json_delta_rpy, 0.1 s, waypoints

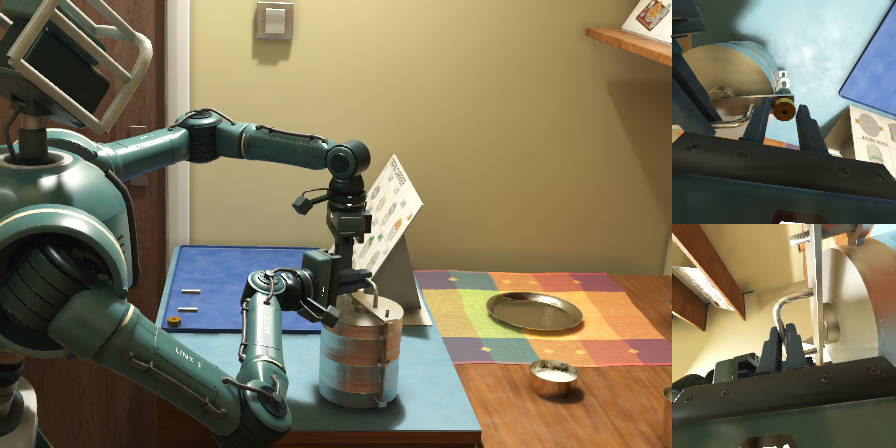R 550 132 214, 91 40 -7, -7 -2 -100, 7. L 536 213 196, 0 1 -100, 7 100 1, 33. Base. Camera 91 -1306 797, 26 92 -31, 97 -26 5

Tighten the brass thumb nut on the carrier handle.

{"right": {"position": {"x": 0.1, "y": -0.3, "z": -2.5}, "rotation": {"roll": -0.4, "pitch": 0.0, "yaw": 0.3}, "grip": 0.00}, "left": {"position": {"x": -0.3, "y": 0.4, "z": 0.4}, "rotation": {"roll": -0.3, "pitch": -0.4, "yaw": 30.0}}, "base": {"forward": -0.2, "left": 0.2, "turn_left": 0.0}}
